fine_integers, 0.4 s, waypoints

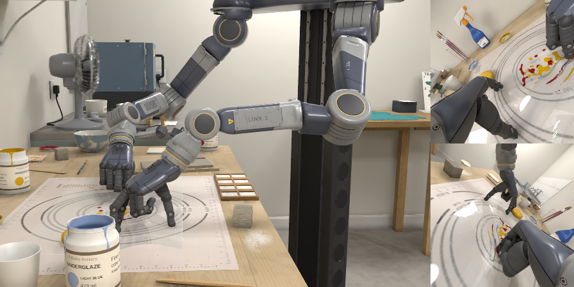R 549 -112 873, 14 16 -98, 63 74 21, 0, tips 21 44 81, 17 48 125, 6 43 74, -10 40 66, -22 39 60. L 618 61 873, 2 -1 -100, -89 45 -3, 96, tips 15 9 123, 23 -102 125, 6 -102 125, -10 -40 66, -22 -39 60. Base. Camera 1186 841 1206, -69 -70 -17, -71 70 0
54936,-11177,87305,10537,28627,3008,0,2133,4417,8057,1733,4817,12457,628,4323,7419,-1001,4024,6607,-2215,3917,5980,61822,6114,87343,-16425,26629,-345,9600,1504,930,12316,2347,-10207,12545,628,-10227,12500,-986,-3998,6647,-2165,-3884,5960,0,0,0

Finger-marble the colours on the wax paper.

53892,-13659,87805,10607,28711,2886,0,2129,4426,8063,1786,4369,12312,621,4312,7488,-984,4008,6663,-2167,3896,6042,61838,6189,86789,-16433,26639,-341,8114,1449,388,12430,2368,-10156,12528,564,-10162,12597,-999,-3990,6631,-2145,-3884,5953,33,-22,6
